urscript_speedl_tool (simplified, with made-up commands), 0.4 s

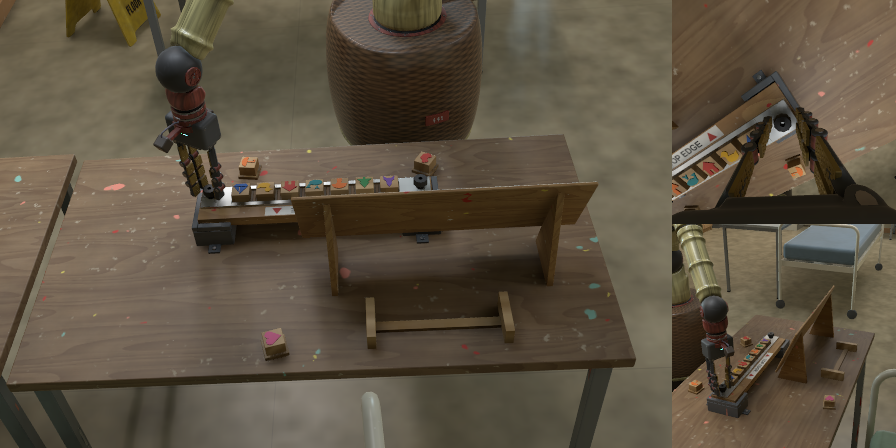R -333 1063 1218, 1 100 0, -86 1 52, 39. Base. Camera 1160, -5 70 72, 100 7 0

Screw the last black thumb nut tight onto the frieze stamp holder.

speedl(in_tool([0.002, 0.001, 0.001, -0.01, -0.01, -1.10]), a=5)
rq_move(181)
set_base([0.000, 0.000, 0.000])
